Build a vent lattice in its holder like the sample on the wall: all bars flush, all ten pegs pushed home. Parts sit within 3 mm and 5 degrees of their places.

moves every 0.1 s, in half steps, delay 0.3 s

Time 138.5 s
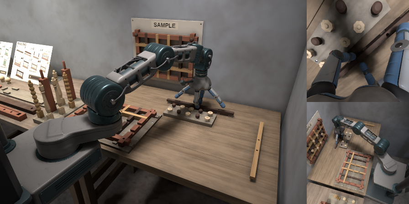C529 R558646501500600500546500589022t500479657i624500638m500520657r377500638e506566453

R500500500
Rt500505500m500496500
hold
Rt500505500
Rt500505500m500496500
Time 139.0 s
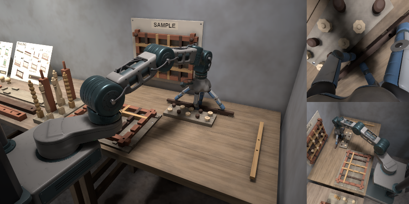C529 R558648501500600500546500589022t500479657i624500638m500520657r377500638e506567453

Rt500499500m500496500
Rt500505497m500493496
Rt500516490i495500504m500477485r503500503
Rt500526483i493500506m500465474r506500505
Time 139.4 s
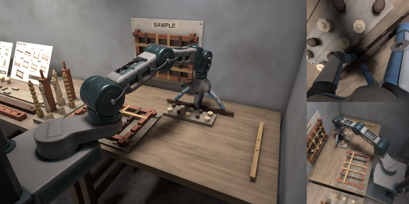C529 R558648501500600500546500589013t500484658i624500638m500517658r377500638e506567453

Rt500527482m500463471r507500506
Rt500528481i493500505m500461468r507500505
Rt500528481i493500505m500460467r507500505
Ri493500505r507500505
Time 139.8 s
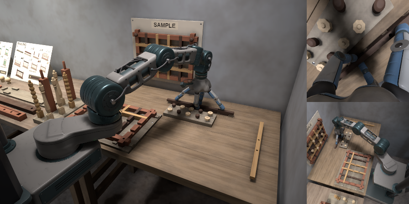C529 R558648501500600500546500589009t500486656i620500642m500514656r380500641e506567453

Ri493500505r507500505
R500496500
R500476500
R496454499e496482493
R476440495
R453436490
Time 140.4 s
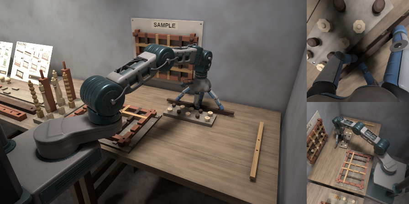C529 R558646501500600500546500589009t500486656i618500643m500514656r382500643e505566453

R427448484498500500500
R407468480
R397484478497500503500
R394492476
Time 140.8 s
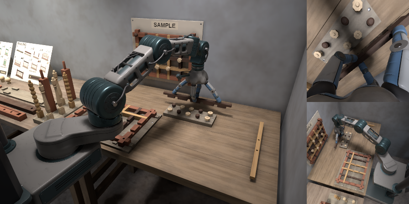C529 R549634499501600500546500589009t500486656i618500643m500514656r382500643e500553448

R395496478497500503500
R395498478
R395500478497500503500e452466470
R394500476e454472469
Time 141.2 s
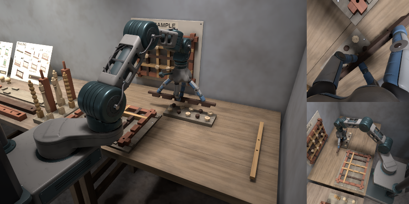C529 R527632494500600498547501588009t500486656i618500643m500514656r382500643e488540440

R396500476497500505500
R395500478
R395500478497500503500
R397500478
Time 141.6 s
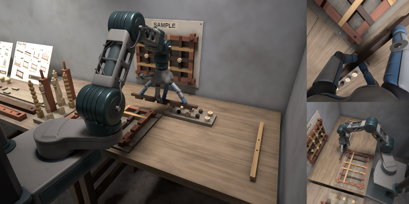C529 R504632489499600497547503588009t500486656i618500643m500514656r382500643e478533434

R397500478497500503500
R397500478
R395500478
R395500478497500503500
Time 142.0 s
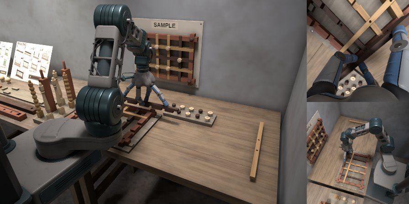C529 R482632485498600495547505588009t500486656i618500643m500514656r382500643e469527429

R399502479
R405506480
R418510481498500502500
R431514487
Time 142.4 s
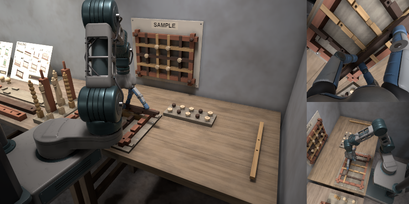C529 R460632480498600494547507588009t500486656i618500643m500514656r382500643e461524426

R453520490498498502500e485508505
R472524494
R489516496i493500505m500460466r507500505
hold
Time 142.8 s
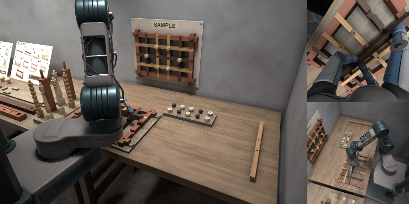C529 R445636477497600493547508588009t500486656i618500643m500514656r382500643e456524427

hold
hold
R502502500
R502506500500500502500
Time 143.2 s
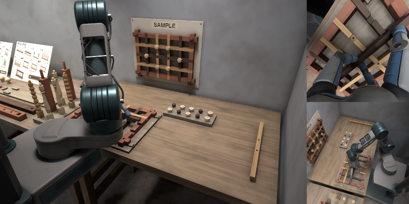C529 R443638477497600493547508588009t500486656i618500643m500514656r382500643e455525428

R502508500
R500510500
R500512500
R500510500
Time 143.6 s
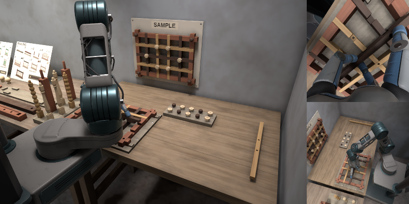C529 R444639477496600493547508588009t500486656i618500643m500514656r382500643e456525429

R500510500
R500510500
R502508502
R503504503
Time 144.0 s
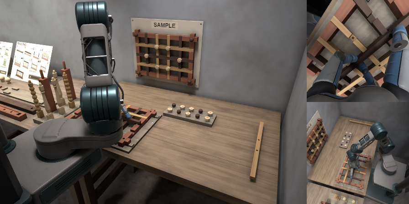C529 R444641477496600493547508588009t500486656i618500643m500514656r382500643e455526430

R503502505
R502502508
R502504508
R504502507502500500500
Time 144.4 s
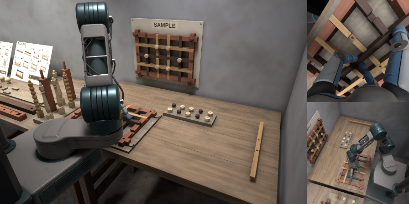C529 R444642477496600493547508588009t500486656i618500643m500514656r382500643e455527431

R506504507505500497500
R503506505509500496500
R503508503511500495500
R500510502509500496500
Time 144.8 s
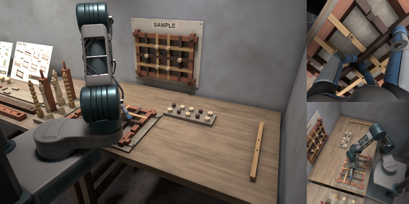C529 R444643477497600493547507588009t500486656i618500643m500514656r382500643e455527432

R500510502507500496500
R500510502
R500506500
hold
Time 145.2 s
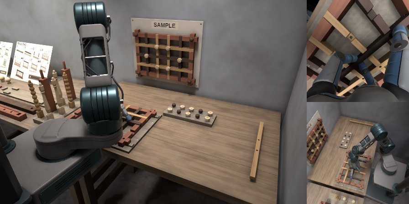C529 R444645477500600500547501588009t500486656i618500643m500514656r382500643e454526430

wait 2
R500502502t500521487i495500504m500468476r505500504
Rt500508496i498500501m500488493r502500501
Rt500499500i499500500m500501500r501500500
Rt500498500i499500500m500503500r501500500
Ri500500501r500500501
Ri499500501r501500501
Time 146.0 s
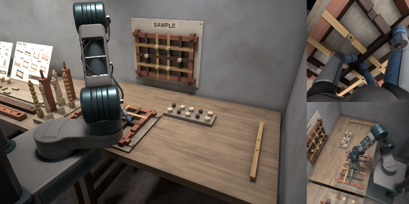C529 R444645477500600500547500588011t500485657i618500643m500515656r382500642e454526430

Ri499500501r501500501
Rr501500501
Rr502500501
hold
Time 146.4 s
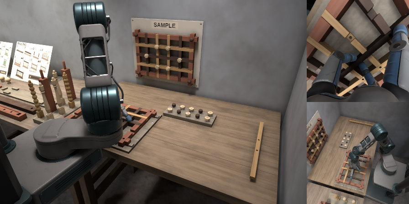C529 R444645477500600500547500588015t500483657i619500642m500517656r381500642e454526430

Rt500500499r502500502
R500500500i498500502r502500502
R500494500t500501499r503500502
R502484500t500500499m500501500
R511468495500498500500r501500501
R525458490498496500500i500500499r499500499
R553462480498490500500t500498501i503500497m500502500r496500497
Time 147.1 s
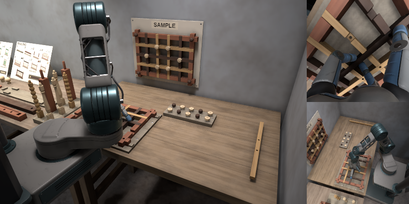C529 R444644477500600500547500588016t500482656i617500643m500517656r383500643e454526429

R580470472496482501500t500497502i505500496m500502501r495500496
R597480466496476501500m500502501r496500497
R602490463496474501500i503500498m500502501r497500498
R604496462496474501500i503500498r497500498
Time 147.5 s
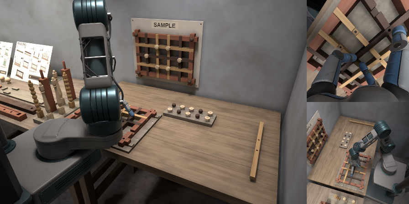C529 R452636474500600500542501591018t500482656i618500643m500518656r382500642e458523420

R606500462496472501500
R606500462496470499500
R606500462496468499500
R604500462496468499500
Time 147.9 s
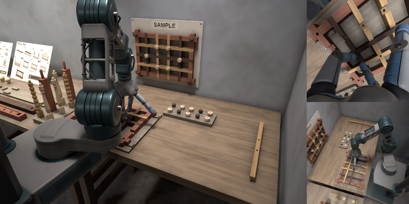C529 R474634466498600497523503597021t500480657i623500639m500520657r377500639e465522414

R606500462496468499500e535516490
R604500462495466497500
R604500460495466497500
R605500464495466497500
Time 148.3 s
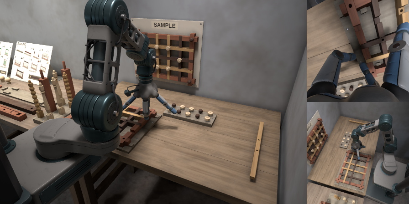C529 R497634458499600494500506600022t500480657i624500638m500520657r376500638e473524412

R607500464495466497500
R606500462497466497500
R604500462497466497500
R605500464497464497500
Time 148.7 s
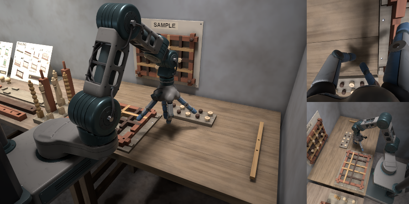C529 R519634449501600491475510596022t500480657i624500638m500520657r376500638e481528411

R605500464497466495500
R605502464497466495500
R605500464497466495500e546536496
R605500464497468495500e548540495
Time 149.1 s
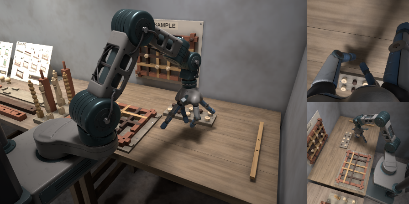C529 R542634441505599490451511586022t500480657i624500638m500520657r376500638e491533411

R606500462497470495500
R607500466497470495500
R605502466497470495500
R603504467499472494500
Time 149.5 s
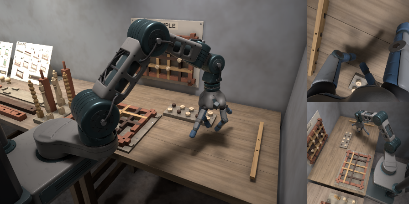C529 R565634432509599489432514572022t500480657i624500638m500520657r376500638e502541410

R599506468499476494500
R588510472499480494500
R573516480499484494500
R550524487499488496500
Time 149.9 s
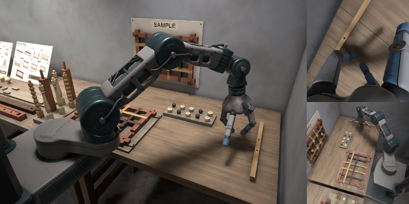C529 R587635424514599490419517556022t500480657i624500638m500520657r376500638e514552410

R528528496499494496500
R513518501
hold
hold
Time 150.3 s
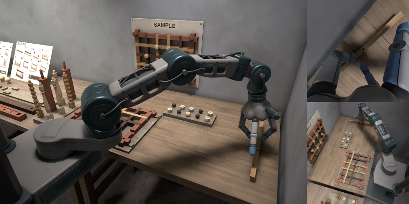C529 R600639419516598491414518547022t500480657i624500638m500520657r376500638e521563411

hold
hold
hold
hold
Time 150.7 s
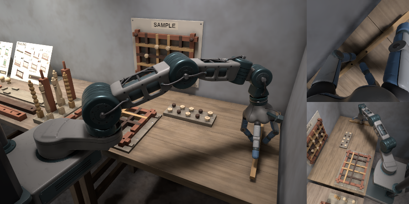C529 R601640419518598491414520547022t500480657i624500638m500520657r376500638e521564412

R500500502
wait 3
R498512500
R498524500
R500528500
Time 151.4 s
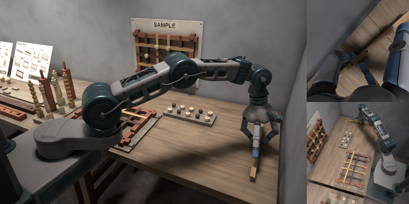C529 R601640419518598491414520547022t500480657i624500638m500520657r376500638e521564412

R500526502500498500500
R500520502
R498516500
hold
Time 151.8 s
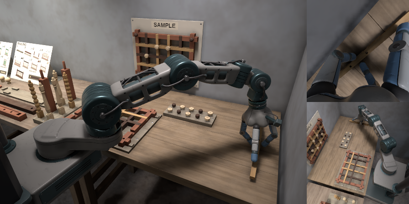C529 R601646419518598491414520546022t500480657i624500638m500520657r376500638e521566412

hold
hold
R500500500t500504500m500496500
hold
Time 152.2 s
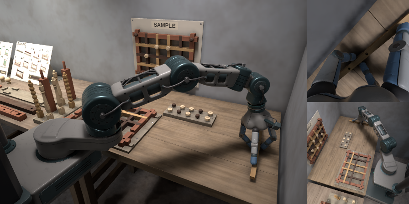C529 R601648420518598491413520546022t500480657i624500638m500520657r376500638e522567412

Rt500504500m500496500
Rt500504500m500496500
Rt500499500m500496500
Rt500505497m500492496
Rt500516490i497500503m500476484r503500502
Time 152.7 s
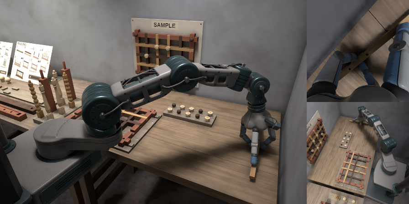C529 R601648419518598491413520546015t500483657i624500638m500517657r376500638e522567412

Rt500527483i494500505m500464472r506500505
Rt500528481i493500506m500461467r507500506
Ri493500506m500461467r507500505
Ri493500505m500460467r507500505
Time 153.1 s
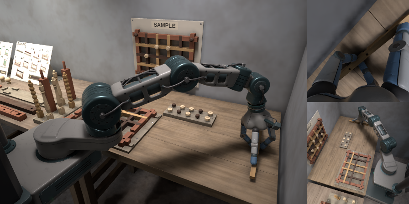C529 R601648420517598491413520546010t500485656i623500639m500514656r378500640e522567412

Ri493500505r507500505
Ri493500505r507500505
R500496500
R500476500
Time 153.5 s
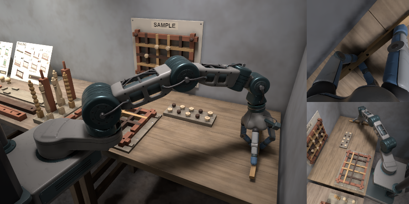C529 R601648420518598491413520546009t500486655i619500642m500514656r381500642e522567412

R496452501500502500500e493482497
R473436508500506500500
R448434514500510500500
R420450520500516500500
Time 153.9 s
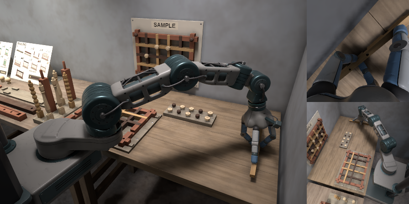C529 R601643420518598491414520546009t500486655i619500642m500514656r381500642e521565411

R403470526500522502500
R393484528500526502500
R392492528500528502500
R392498528501528504500e444458496
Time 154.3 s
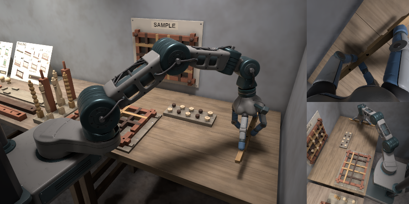C529 R586633424517598489420520556009t500486655i619500642m500514656r381500642e510548409

R392500528501528504500e446464498
R392500528501530504500e447466500
R392500530500532502500e447468502
R392500528498532502500
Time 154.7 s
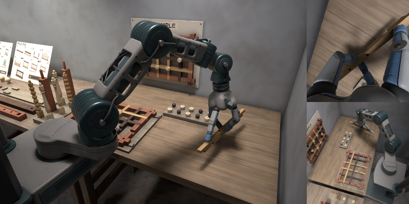C529 R563632430514598487433519571009t500486655i619500642m500514656r381500642e497537409

R392500528499532504500
R392500530501534504500i493500505m500460466r507500505
R392500530500534502500
R392500528500534502500
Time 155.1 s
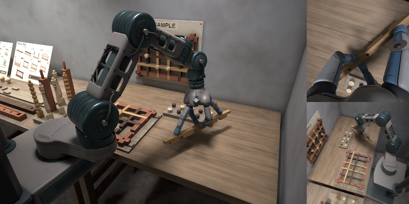C529 R540632436510598484451519585009t500486655i619500642m500514656r381500642e485530409

R392500528501534504500
R392500530501534504500
R392500530500534502500
R392500530500532502500e467492497
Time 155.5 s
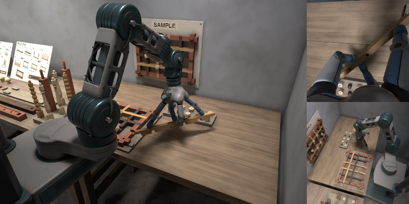C529 R517632442506598483474518595009t500486655i619500642m500514656r381500642e476525409

R392500530501532504500e470494496
R392500528501532504500e474494502
R392500530500532502500e475494506
R392500530500532502500
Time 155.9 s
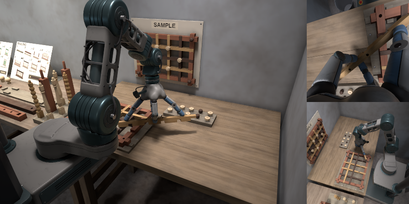C529 R494632448502598482498518598009t500486655i619500642m500514656r382500642e468523409

R392500528500530502500
R392500530500528502500
R392502530501528504500
R394504530501526504500
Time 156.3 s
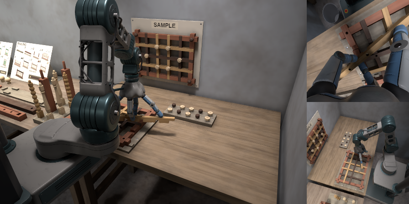C529 R471632454498599483521517596009t500486655i619500642m500514656r382500642e463522411

R397506527502524502500
R409510524502520502500
R425516521500516502500
R448522516500510502500t500526483m500459465
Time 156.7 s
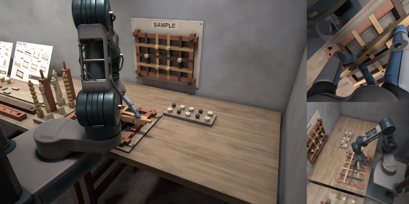C529 R449632461495599485539516591009t500486655i619500642m500514656r382500642e458522416

R467524509500506502500e486514521
R486516503
hold
hold
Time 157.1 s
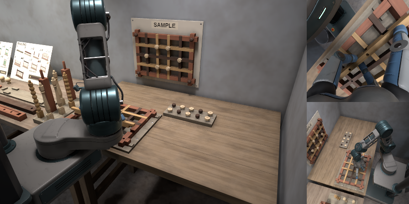C529 R437637464493599485547516587009t500486656i619500642m500514656r382500642e455524422

hold
hold
hold
hold
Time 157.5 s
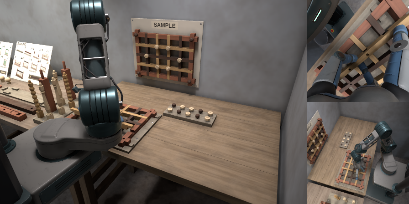C529 R437637464492599485547516587009t500486656i619500642m500514656r382500642e454524422

R500500498
hold
hold
hold
R500502500
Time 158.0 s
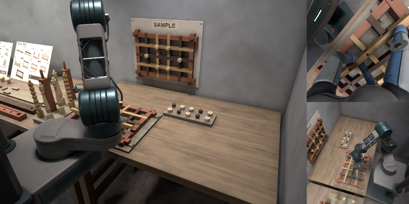C529 R437637464492599485547516587009t500486656i619500642m500514656r382500642e454524422

R500506498504500499500
R499510496
R500510498
R500510500
R500510500
R500510500
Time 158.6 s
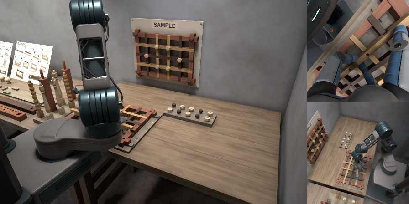C529 R437639463493599487547515587009t500486656i619500642m500514656r382500642e454524422

R500510500
R500510502
R503506503
R503502505
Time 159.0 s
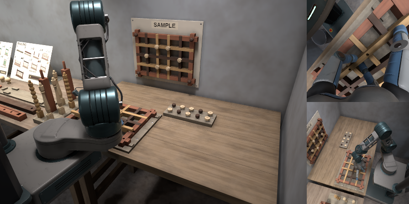C529 R437641463493599487547515587009t500486656i619500642m500514656r382500642e454525424

R502502508
R502502508502500500500
R503502505504500499500
R505502505507500496500
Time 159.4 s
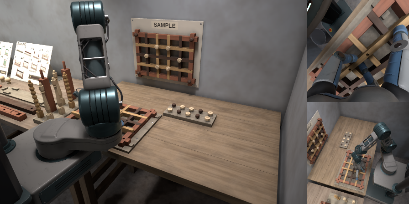C529 R437642464493599487547515587009t500486656i619500642m500514656r381500642e454526425

R503506505509500496500
R503508503509500496500
R500510502509500496500
R500510500
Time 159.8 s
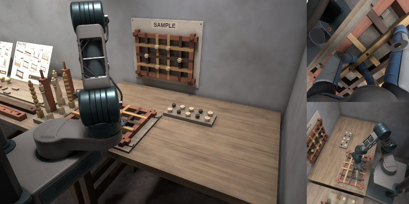C529 R437643464495599490547512588009t500485656i619500642m500513656r382500642e453525424

R500510500504500499500
hold
hold
hold
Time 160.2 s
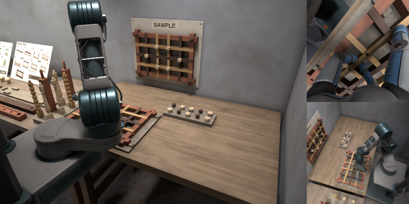C529 R437645464497600495547506588009t500486656i619500642m500514656r382500642e452525423

R500500500t500520488i495500504m500467475r505500504
Rt500507496i498500501m500488493r502500501
Rt500499500i500500499m500501500r500500499
Rt500498500i499500500m500502500r501500500
Rr500500501
Ri499500501r501500501
hold
